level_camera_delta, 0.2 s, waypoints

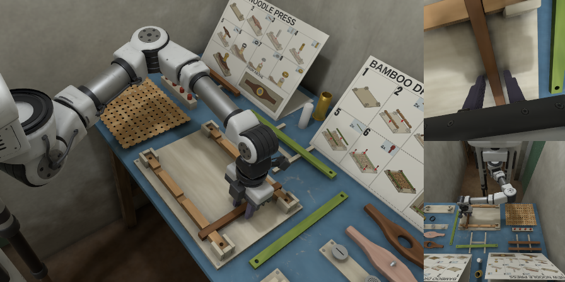R 123 707 477, 0 100 0, 61 0 -79, 34. Base. Camera 739, 5 71 70, 100 -7 0

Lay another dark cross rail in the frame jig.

R500498500 B500500500
